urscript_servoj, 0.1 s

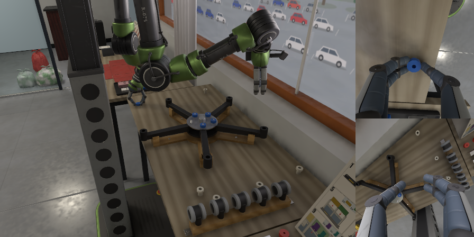R joints 24 -3 122 44 -104 111, 448 -297 361, 11 1 -99, -50 -87 -6, 36, tips 0 -27 146, 12 26 147, -12 26 147. L joints 62 -13 73 -35 -83 -51, 119 429 19, 0 0 -100, -100 1 0, 21, tips 0 20 146, 12 -19 146, -12 -19 147. Torso joints 797. Base. Camera -85 -1026 740, 26 83 -50, 95 -32 -3
servoj([0.4243, -0.0463, 2.1353, 0.7731, -1.8098, 1.9347]) # right
rq_move(181) # right
set_thumb([0.000, -0.027, 0.146]) # right
set_index([0.012, 0.026, 0.147]) # right
set_middle([-0.012, 0.026, 0.147]) # right
servoj([1.0844, -0.2183, 1.2717, -0.6170, -1.4466, -0.8918]) # left
rq_move(212) # left
set_thumb([0.000, 0.020, 0.146]) # left
set_index([0.012, -0.019, 0.146]) # left
set_middle([-0.012, -0.019, 0.147]) # left
set_torso([0.797])
set_base([0.000, 0.000, 0.0000])

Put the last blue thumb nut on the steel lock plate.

rq_move(182) # right
servoj([1.0854, -0.2268, 1.2958, -0.6164, -1.4585, -0.9014]) # left
rq_move(245) # left
set_thumb([0.000, 0.008, 0.142]) # left
set_index([0.012, -0.013, 0.145]) # left
set_middle([-0.012, -0.009, 0.144]) # left
set_base([0.000, 0.000, -0.0001])
